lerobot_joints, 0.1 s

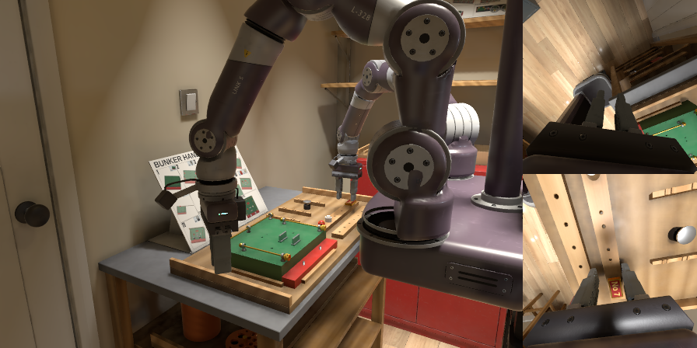R joints 43 47 28 67 1 38 46, 408 -510 77, 0 1 -100, 100 1 0, 42. L joints 16 -3 50 104 0 30 -147, 345 271 180, 0 0 -100, 76 -64 0, 22. Torso joints 775. Base. Camera -58 747 494, 53 -81 -24, -84 -54 -3
{"right_j1.pos": 43.0, "right_j2.pos": 47.4, "right_j3.pos": 27.5, "right_j4.pos": 67.0, "right_j5.pos": 0.7, "right_j6.pos": 38.4, "right_j7.pos": 46.1, "right_grip.pos": 44, "left_j1.pos": 16.5, "left_j2.pos": -3.0, "left_j3.pos": 49.5, "left_j4.pos": 103.5, "left_j5.pos": 0.2, "left_j6.pos": 30.0, "left_j7.pos": -146.8, "left_grip.pos": 23, "t1.pos": 775.2, "forward.pos": 0.0, "left.pos": 0.0, "turn_left.pos": 0.0}

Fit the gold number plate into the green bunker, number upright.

{"right_j1.pos": 46.5, "right_j2.pos": 55.9, "right_j3.pos": 22.5, "right_j4.pos": 57.8, "right_j5.pos": 0.1, "right_j6.pos": 43.7, "right_j7.pos": 43.1, "right_grip.pos": 44, "left_j1.pos": 16.4, "left_j2.pos": -3.0, "left_j3.pos": 49.5, "left_j4.pos": 103.5, "left_j5.pos": 0.1, "left_j6.pos": 30.0, "left_j7.pos": -146.7, "left_grip.pos": 23, "t1.pos": 775.2, "forward.pos": 0.0, "left.pos": 0.0, "turn_left.pos": 0.0}
